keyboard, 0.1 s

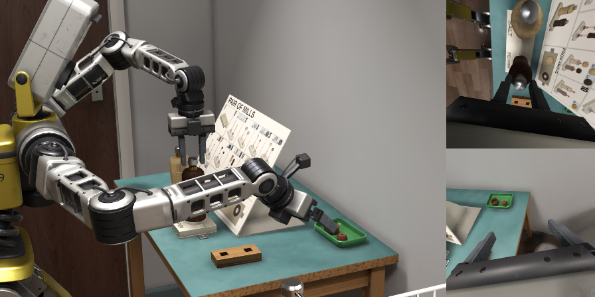R 171 621 1397, 55 66 51, 68 0 -73, 110. L -90 582 1694, 0 100 0, 97 0 24, 37. Base. Camera 773, -1 31 95, 100 2 0

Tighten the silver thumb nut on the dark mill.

L> x23
